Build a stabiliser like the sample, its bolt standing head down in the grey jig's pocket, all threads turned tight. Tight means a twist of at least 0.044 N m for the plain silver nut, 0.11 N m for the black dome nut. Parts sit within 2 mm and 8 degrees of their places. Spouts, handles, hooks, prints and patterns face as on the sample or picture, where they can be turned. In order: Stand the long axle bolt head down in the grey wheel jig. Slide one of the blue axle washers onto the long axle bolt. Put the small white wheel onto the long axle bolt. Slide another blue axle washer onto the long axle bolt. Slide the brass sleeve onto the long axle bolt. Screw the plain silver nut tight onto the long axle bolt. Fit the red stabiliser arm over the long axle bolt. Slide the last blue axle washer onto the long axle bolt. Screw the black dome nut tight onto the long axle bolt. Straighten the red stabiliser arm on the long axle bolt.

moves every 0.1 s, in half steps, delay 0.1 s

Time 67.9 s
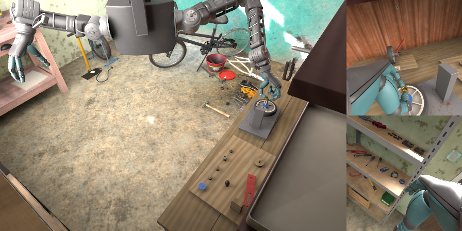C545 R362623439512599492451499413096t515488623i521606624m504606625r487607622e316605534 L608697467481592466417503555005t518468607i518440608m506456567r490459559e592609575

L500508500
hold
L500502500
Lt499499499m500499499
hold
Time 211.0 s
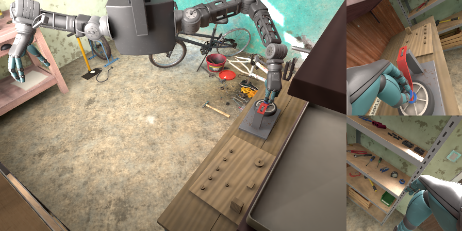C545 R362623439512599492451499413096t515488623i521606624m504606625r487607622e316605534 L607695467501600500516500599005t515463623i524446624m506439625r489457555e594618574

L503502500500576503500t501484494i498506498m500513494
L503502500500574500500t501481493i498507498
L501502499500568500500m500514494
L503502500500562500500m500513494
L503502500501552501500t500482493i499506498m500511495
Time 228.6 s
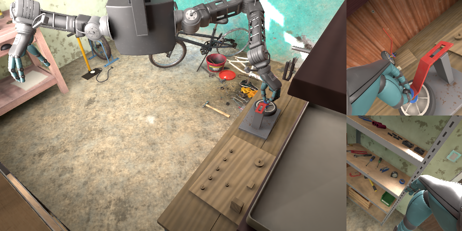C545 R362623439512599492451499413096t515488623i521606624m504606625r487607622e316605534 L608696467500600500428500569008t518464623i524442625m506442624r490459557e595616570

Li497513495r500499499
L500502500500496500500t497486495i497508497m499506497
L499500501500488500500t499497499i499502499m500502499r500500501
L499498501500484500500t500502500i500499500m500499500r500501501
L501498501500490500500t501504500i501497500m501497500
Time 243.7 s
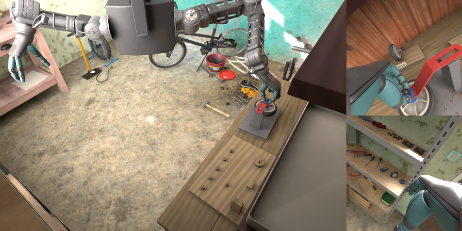C545 R362623439512599492451499413096t515488623i521606624m504606625r487607622e316605534 L608696467500600500416500554012t515465624i523439625m505438626r490460562e596618566

L497500500501554501500i499509497r500500497
L497500500499546501500t499484495i499510497
L496500499499526501500t498481493i498512496m501511495r500499497
L494500497499510501500t496479492i498514496m501512495
Lt495478491i498515495m501513494r500499498
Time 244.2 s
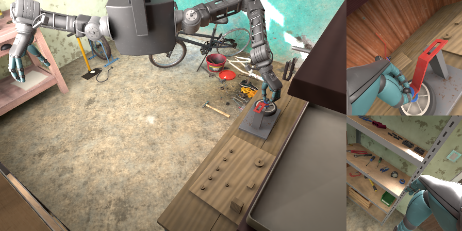C545 R362623439512599492451499413096t515488623i521606624m504606625r487607622e316605534 L608696468501600500440500580012t520465624i524438625m505439625r490459558e594614571

Lt498477490i498513495r500499499
L493502499501502501500
hold
hold
L493502496499502501500
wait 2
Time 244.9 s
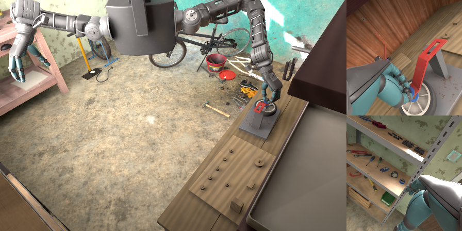C545 R362623439512599492451499413096t515488623i521606624m504606625r487607622e316605534 L608696468501600500441501581011t521464624i524438625m506439626r490458556e594614572

L493502496500502503500
hold
hold
L491502497499502501500
hold
L493502496500502503500
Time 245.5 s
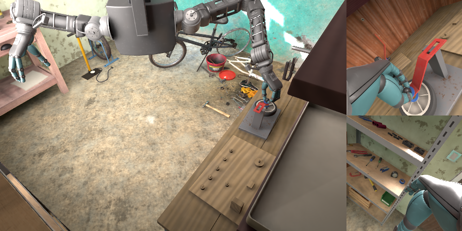C545 R362623439512599492451499413096t515488623i521606624m504606625r487607622e316605534 L608696468501600500442501581011t521464623i524437625m506439626r490458556e594614572

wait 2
L493502496499502501500
hold
L491502497500502503500
L493502496500502503500
hold
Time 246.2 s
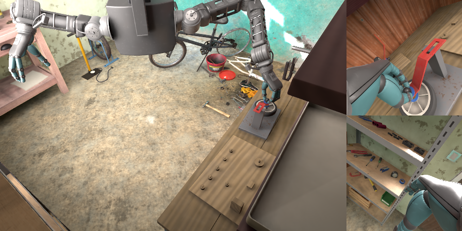C545 R362623439512599492451499413096t515488623i521606624m504606625r487607622e316605534 L608696468501600500442500582011t521464623i524437625m506439626r490458556e594614572

hold
L493502496499502501500
hold
L491502497500502503500
L493502496500502503500
hold
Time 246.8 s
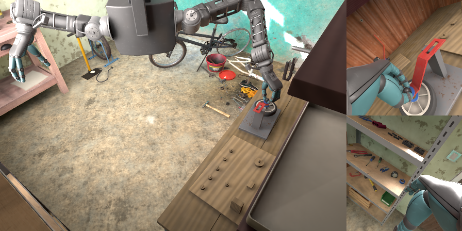C545 R362623439512599492451499413096t515488623i521606624m504606625r487607622e316605534 L608696468501600500443500582011t521464623i524437625m506439626r490458556e594613572

hold
L493500496499492501500t497483494i498510497m500510496r500499500
L493498496499484501500t499494498i499503499m500503498
L493498496500486503500t500501500i500499500m500499500r500501500
Lt501503500i500496500m500497500r500501500
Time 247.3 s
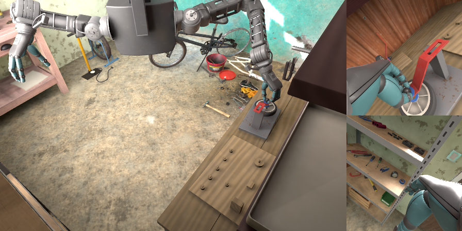C545 R362623439512599492451499413096t515488623i521606624m504606625r487607622e316605534 L608696468501600500438500578012t521465624i524437625m505439626r490457556e594614571

Lt501505500i500495500m500496500
L497500497500496500500i500497500
L499502499500476500500m500498500
L500500500500456500500t498502500i500501500r500501503
L501500499500456500500t496502501m501499500r500501505
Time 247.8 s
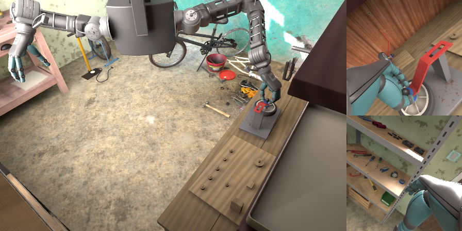C545 R362623439512599492451499413096t515488623i521606624m504606625r487607622e316605534 L607696467500600500428500570021t521470624i524433625m505434626r490458556e595615570

L501502499500468500500t495502501r500501507
L500502500500484500500m501500499r500501506
L500500500t498501500
Lr500500502
Lt499501500r500500501
L500498500i499500500r500500501
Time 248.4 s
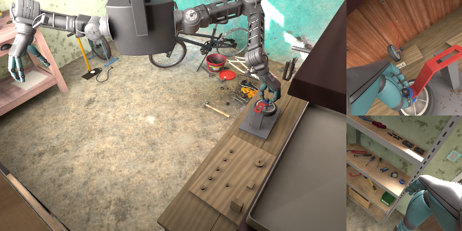C545 R362623439512599492451499413096t515488623i521606624m504606625r487607622e316605534 L607696467500600500416500554024t516472624i524433625m506434625r490460565e596618566

L500486500
L500472500
L499452496
L494442492
L491448489
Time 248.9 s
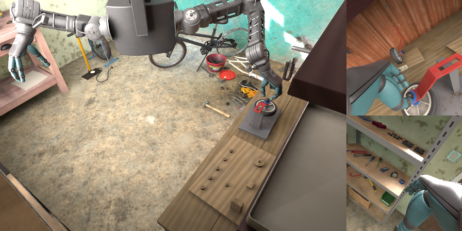C545 R362623439512599492451499413096t515488623i521606624m504606625r487607622e316605534 L607688466500600500416500554024t516473625i523433625m506434625r490460566e596617568

L491466489
L493482493
L497494497
hold
hold
L496498493t499511500i500489500m500489500
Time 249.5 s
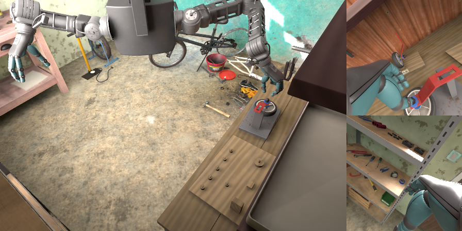C545 R362623439512599492451499413096t515488623i521606624m504606625r487607622e316605534 L606682465500600500416500554024t516473625i523433625m506434625r490460566e596617567

L490492485
L481484468500502500500
L471480455
L465486447500502500500
L466494448500504500500
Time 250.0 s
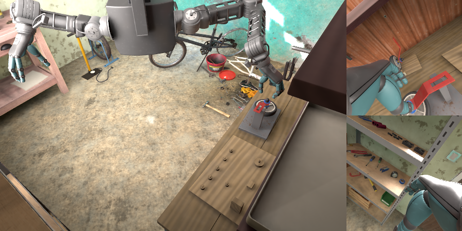C545 R362623439512599492451499413096t515488623i521606624m504606625r487607622e316605534 L602679458500600500417500555045t514483625i523423625m506423625r490460566e597620562

L474500461
L485502475
L493502487
hold
hold
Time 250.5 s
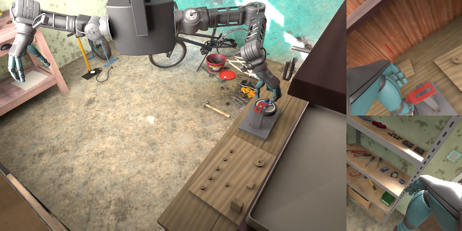C545 R362623439512599492451499413096t515488623i521606624m504606625r487607622e316605534 L596679449500600500418500557046t515484625i523422625m506423625r490460566e599626552

hold
hold
L499510501500504500500
L497520503500508500500
L497526506501508499500
L497526503499506499500
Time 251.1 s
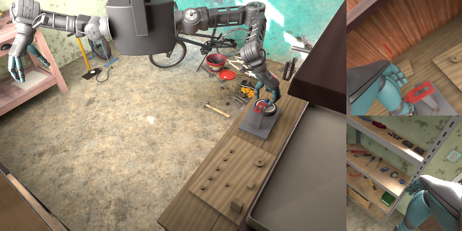C545 R362623439512599492451499413096t515488623i521606624m504606625r487607622e316605534 L596681449500600500419500559046t515484625i523422625m506423625r490460566e599626553

L499524501
L500520500500502500500
L500512500
hold
hold
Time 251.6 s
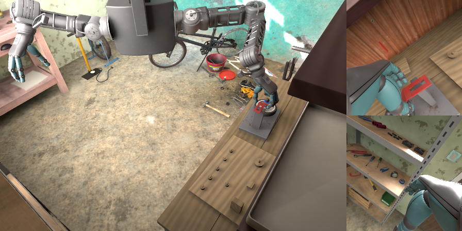C545 R362623439512599492451499413096t515488623i521606624m504606625r487607622e316605534 L595687450500600500421500562046t515484625i523422625m506423625r490460566e599626553

hold
Lt500487500i500512500m500512500
hold
Lt500492500i500508500m500508500
Lt501496499i500501499m500501499r500500499
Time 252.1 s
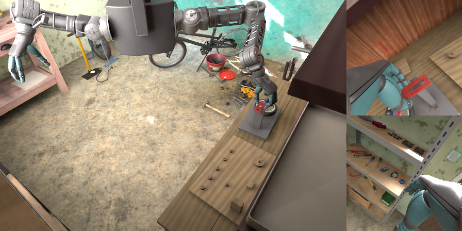C545 R362623439512599492451499413096t515488623i521606624m504606625r487607622e316605534 L595687450500600500421500562028t515474625i523432626m506432626r490460566e599626553

Lt501495498i500501499r500500497
Lt501492498i500503499m500503499
Lt500494499r500500497
Lr500500497
hold
Lr500499498
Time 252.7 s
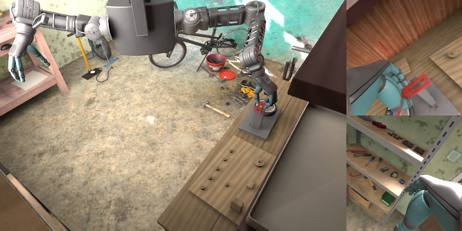C545 R362623439512599492451499413096t515488623i521606624m504606625r487607622e316605534 L595687450500600500421500561027t515474624i524432625m507432625r490460562e599626553

hold
L501500499500498500500
L503498497500494500500
L504498496500492500500
L504500496500492500500
L504498496
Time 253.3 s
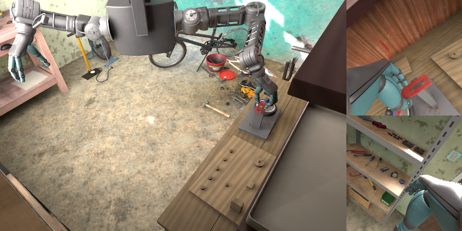C545 R362623439512599492451499413096t515488623i521606624m504606625r487607622e316605534 L596687450500600500419500559027t515474624i524432625m507432625r490459560e599627552

L503498497500498500500
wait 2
Lt500497500i500502500m500501500
Lt501500500i500501500m500501500
Lt500502500i500498500m500498500
Lt500504500i500495500m500496500
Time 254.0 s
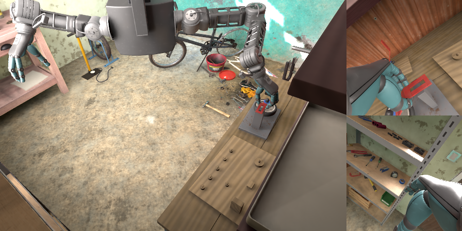C545 R362623439512599492451499413096t515488623i521606624m504606625r487607622e316605534 L596686449500600500418500557028t515475625i524432625m507432626r490459560e599627551

Lt500508500i500491500m500491500r500500502
Li500494500m500493500r500501504
Lr500501505
Lt500501500
Lr500500502
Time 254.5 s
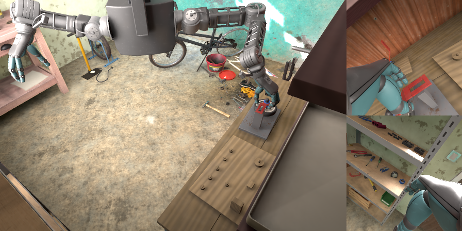C545 R362623439512599492451499413096t515488623i521606624m504606625r487607622e316605534 L596686449500600500418500557044t515483625i524424625m507424625r490460564e599627551

Lr500500501
L500496500
L500488500
L500476500
L500466500
L500466500
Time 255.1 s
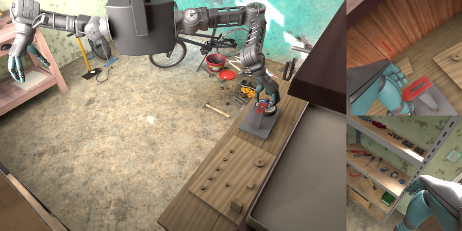C545 R362623439512599492451499413096t515488623i521606624m504606625r487607622e316605534 L596684449500600500418500557044t515483625i524424625m507423625r490460566e599627551

L500472500
L501482501
hold
hold
hold
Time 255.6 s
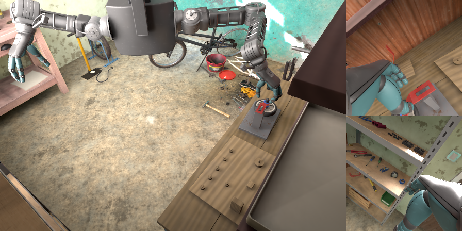C545 R362623439512599492451499413096t515488623i521606624m504606625r487607622e316605534 L596678449500600500418500557044t515483625i524424625m507423625r490460566e599626552

L490496510500504500500t500503500i500497500m500497500
L479492524500508500500
L466484545500512500500i500497500
L456478560500518500500e491468567
L449476567500522500500
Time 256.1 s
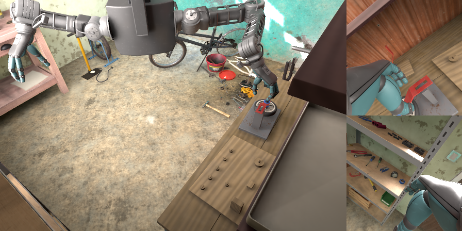C545 R362623439512599492451499413096t515488623i521606624m504606625r487607622e316605534 L592676454500600500421500561049t515485625i524421625m507421625r490460566e598623557

L446476570501522501500
L445478569501520501500
L449476565500520500500
L461482549501516501500
L474488533501510501500
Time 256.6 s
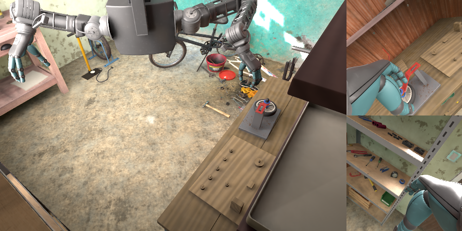C545 R362623439512599492451499413096t515488623i521606624m504606625r487607622e316605534 L578669472501600500434501575050t515485625i524421625m507421625r490460566e593614577

L488494516500506500500
hold
hold
hold
hold
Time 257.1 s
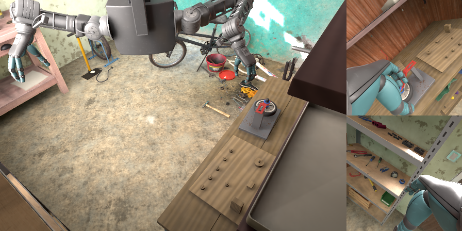C545 R362623439512599492451499413096t515488623i521606624m504606625r487607622e316605534 L575668477501600500438501579050t515485625i524421625m507421625r490460566e590612582

hold
hold
hold
hold
hold
